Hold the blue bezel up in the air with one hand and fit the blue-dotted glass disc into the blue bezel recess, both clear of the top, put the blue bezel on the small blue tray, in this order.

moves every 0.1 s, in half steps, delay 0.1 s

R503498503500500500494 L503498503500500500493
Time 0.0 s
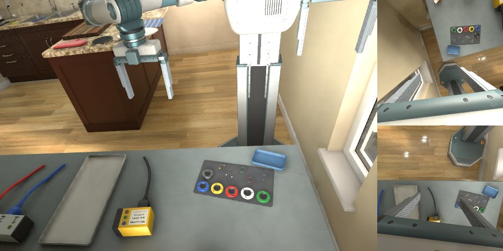C538 R456595414500600500597500477128e411538485 L583570400500600500403500523128e650459429

R510506501503510491500 L494514498500504500500e498520476
R522522499508524475490 L484538490500512500487e496550448
R535542495517544455500 L468570481500520500500e493588415
R548560489524562436491 L453598471500528500488e486622392
R503500499500500500500 L503500497500500500500
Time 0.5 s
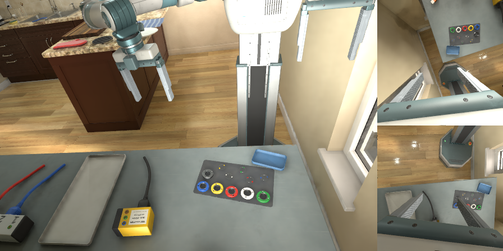C538 R460600414519598505590484459103e411542486 L581574400501600500404501528098e650464424

L503500492
hold
R495484503
hold
R502498501499500502497 L504498501500500500493
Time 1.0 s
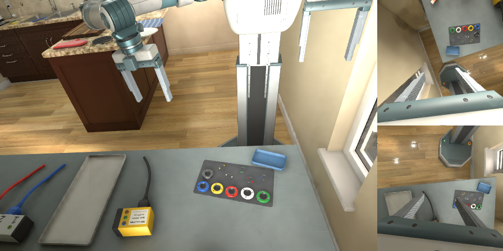C538 R459598414511599503594491467103e411540486 L581574399501600499404501528098e650463424

R511506499503508492500 L485498506496506499500e480504489
R522520497508524477495 L455498514487514494491e452506480
R534540493515542456500 L420510517481524487500e414518462
R542558487520560439495 L390528513474530483492e371522458
R550566483524572428500 L383558503475536485500
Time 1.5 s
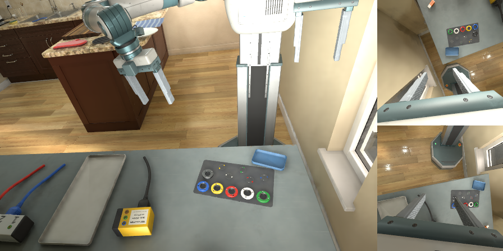C538 R463603412529596506584478450090e410545487 L572575400506599491407508537074e639465420

R554568483524578422495 L396590488482538490491e374568436
R556564477525582420500 L418618474493540496500e412604417
R558562471526582418494 L439636462504542501493e443628411
R556560464528584419500 L454644455511542504500e461636417
R552558458526584418494 L460648450513540504493e476652420
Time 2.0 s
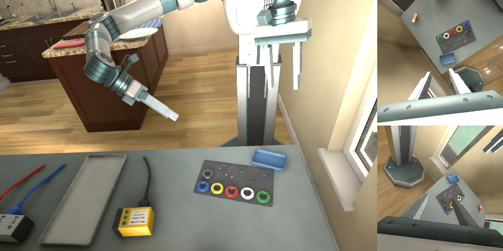C538 R474616408574567493528459413079e409559496 L554597396507599485421514559058e621482407

R544560451526584422500 L464648450511536504500e485662427
R538566443525588426491 L466650451511534504494e485662438
R539578429524592441500 L470650450511532504500e478652452
R541596410527596458491 L474652447511532504493
R542606394530600474500 L474650447509532503500
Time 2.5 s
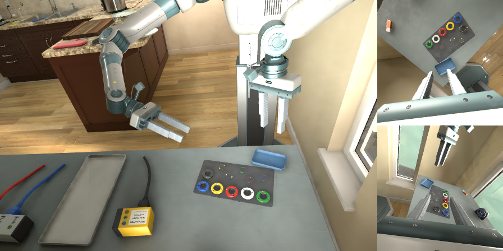C538 R482630395581535453459477412055e412576506 L546626386503600493437507577038e616511395

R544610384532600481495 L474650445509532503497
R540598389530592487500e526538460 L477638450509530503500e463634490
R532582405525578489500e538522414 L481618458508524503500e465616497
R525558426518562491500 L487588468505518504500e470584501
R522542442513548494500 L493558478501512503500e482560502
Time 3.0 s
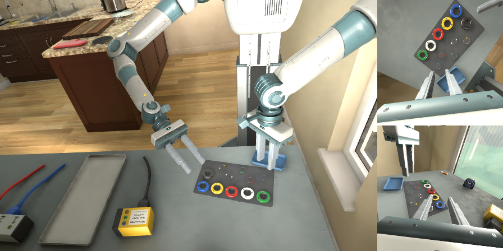C538 R488647378554539425420496440050e417584500 L541650377501600500451501587035e611532393

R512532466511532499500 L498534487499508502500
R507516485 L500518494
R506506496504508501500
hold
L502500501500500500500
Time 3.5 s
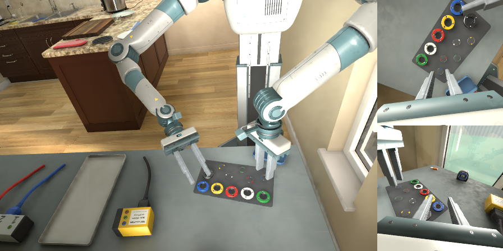C538 R489652372540543419410500456050e421584490 L540656375500600500455500589035e609540393

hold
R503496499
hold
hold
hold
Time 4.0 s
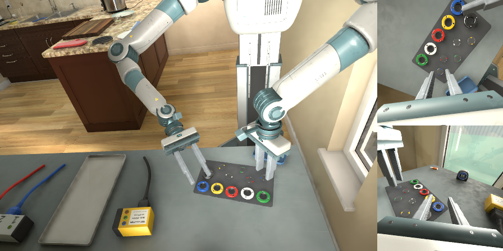C538 R489652371540543419410500456050e421584490 L540656375500600500455500589035e608540393

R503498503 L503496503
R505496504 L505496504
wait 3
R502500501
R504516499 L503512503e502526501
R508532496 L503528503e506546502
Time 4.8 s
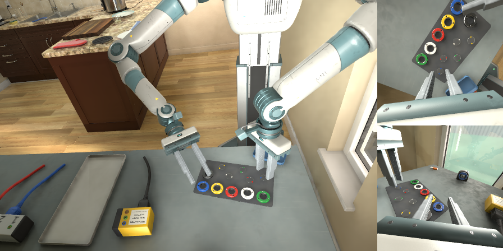C538 R490652372540543419410500456050e421583490 L541656375500600500455500589035e609540393

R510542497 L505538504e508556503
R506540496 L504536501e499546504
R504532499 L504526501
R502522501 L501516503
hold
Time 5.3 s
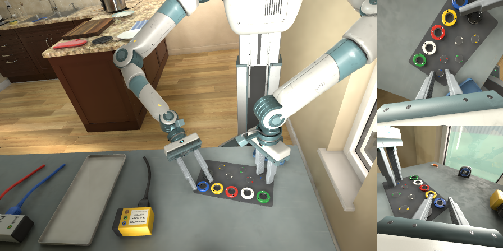C538 R491660371540543419410500456050e425591490 L541662375500600500455500589035e610547394

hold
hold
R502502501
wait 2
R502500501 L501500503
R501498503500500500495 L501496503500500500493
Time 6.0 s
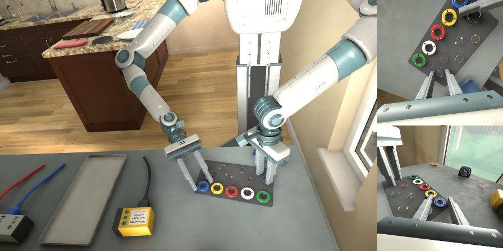C538 R491660371540542419410500456050e425592491 L541662375500600500455500589035e609547394

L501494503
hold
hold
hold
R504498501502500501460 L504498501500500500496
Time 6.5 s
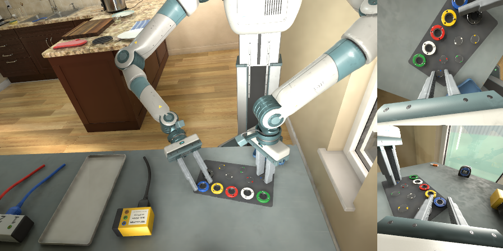C538 R491660371540542419410500456045e425592491 L541662376500600500455500589028e610547394

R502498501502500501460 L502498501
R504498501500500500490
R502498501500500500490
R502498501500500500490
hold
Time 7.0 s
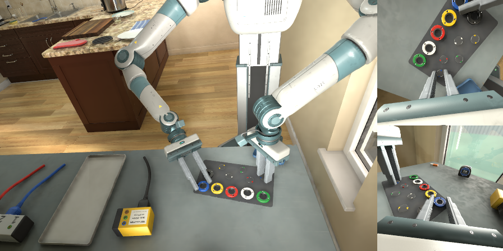C538 R491660371540542419410500456039e425591491 L541662375500600500455500589024e609547394

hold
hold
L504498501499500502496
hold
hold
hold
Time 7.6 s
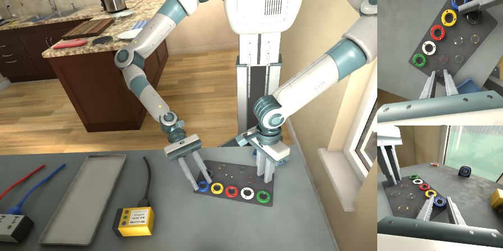C538 R491660371540543419410500456039e425591490 L541662375500600500455500589023e610547394

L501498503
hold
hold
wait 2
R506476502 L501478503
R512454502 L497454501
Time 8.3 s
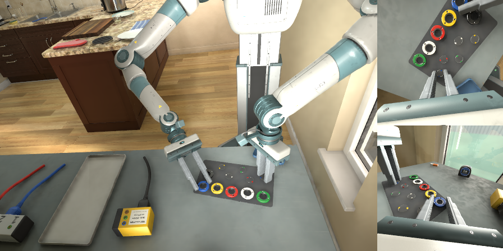C538 R491660371540543419410500456039e425591490 L541662375500600500455500589023e610547394

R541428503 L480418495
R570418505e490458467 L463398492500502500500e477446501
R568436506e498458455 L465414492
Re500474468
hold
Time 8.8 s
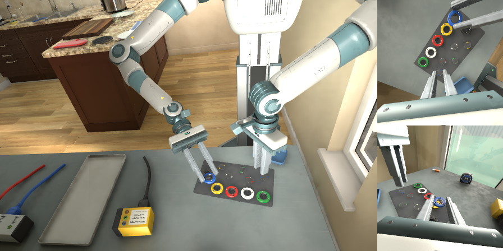C538 R499648371539543419410500456039e422582484 L536647374500600500456500590020e608538393

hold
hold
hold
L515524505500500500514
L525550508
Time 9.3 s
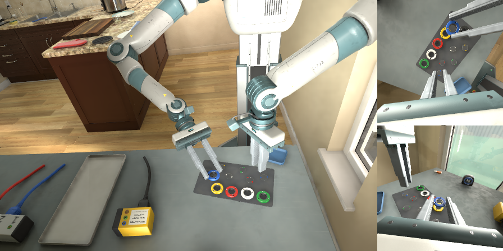C538 R500647371540543419410500456039e422581484 L535646374500600500456500590020e608537393

L534576512
L535580510
L527568509e501544503
L517546506e495530503
L507526504e495520503
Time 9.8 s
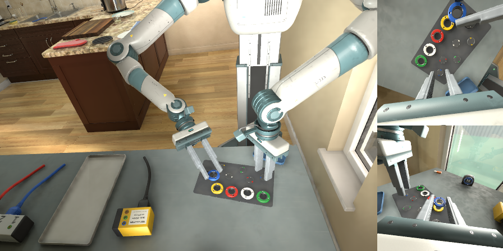C538 R500647371540543419410500456039e422581484 L540658375500600501456500590034e610545393

Le493512502
hold
L502500501
L504500501
hold
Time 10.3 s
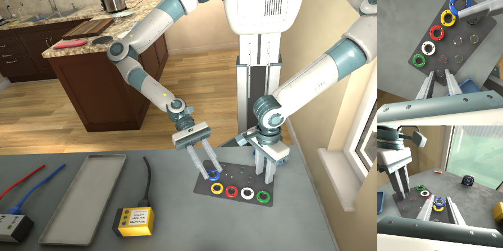C538 R500647371540543419410500456039e422581484 L541662376500600500456500590034e609546394

hold
L502498501500498500494
hold
hold
L503500503
L503500503500500500496
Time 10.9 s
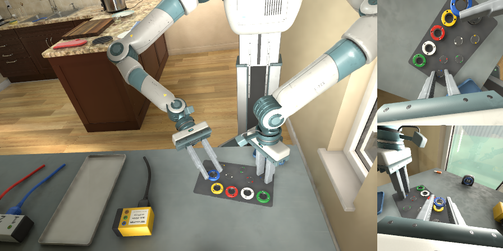C538 R500647371540543419410500456039e422581484 L541662375500600500455500589028e609547394

hold
L504498501500500500496
hold
hold
hold
R501484503 L501476503
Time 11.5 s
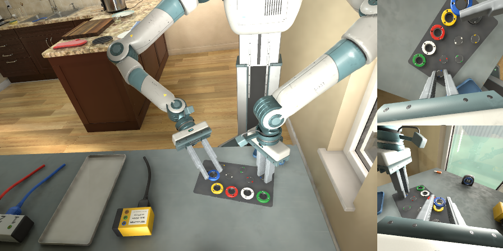C538 R500647371540543419410500456039e422581484 L541662375500600500455500589023e609547394

R506470502 L497450501
R520454503 L482412496
R542448506 L467382493
R565452507e503480473 L451362490500502500500e474424502
R582458507e523490451 L441352488e462422506
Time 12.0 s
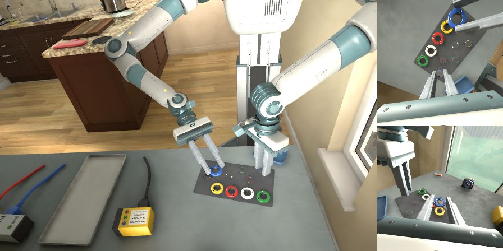C538 R505640371540543419410500456039e422577481 L537646374500600500455500589023e609538393

R582468507500502500500e527498450 L429354485e448428510
R572474505 L417366483500502500500e433444517
R551482505 L415396482500502500500
R535488503 L420430486
L441466488
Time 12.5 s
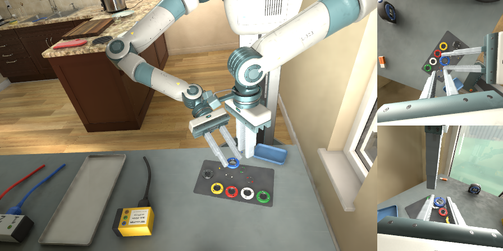C538 R517636372539543418410500457039e426577473 L521623371500600500457500590023e598526396

L460492493
R506496502 L480506495
L490510499
L496510499
hold
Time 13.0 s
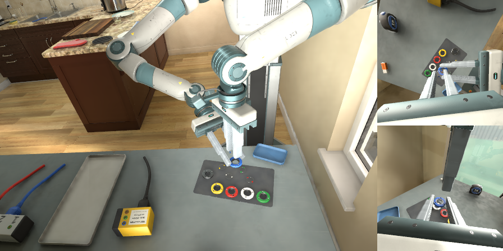C538 R518635372539543418410500457039e426577473 L516623370500600500457500590023e592528398

L499504502
L501502503
hold
hold
hold
L510506514
